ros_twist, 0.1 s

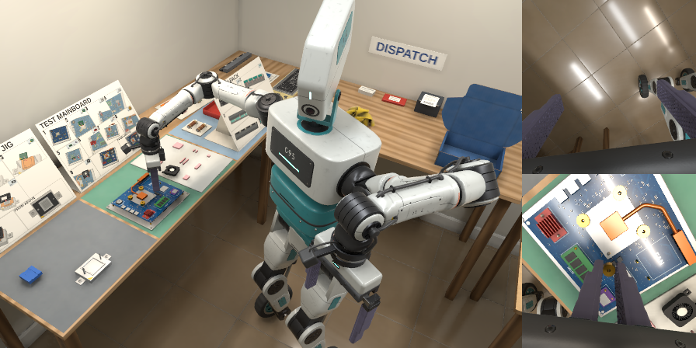R 417 -437 77, 1 0 -100, -26 -97 0, 17. L 362 447 415, 0 0 -100, 0 -100 0, 128. Base. Camera 767 748 1146, -44 -63 -64, -84 54 5

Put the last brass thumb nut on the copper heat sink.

right_twist: {linear: {x: 0.019, y: 0.000, z: -0.054}, angular: {x: -0.02, y: -0.02, z: 0.40}}
right_gripper: {position: 0.000}
left_twist: {linear: {x: 0.000, y: 0.000, z: 0.000}, angular: {x: 0.00, y: 0.00, z: 0.00}}
left_gripper: {position: 0.128}
cmd_vel: {linear: {x: 0.000, y: 0.000}, angular: {z: 0.00}}
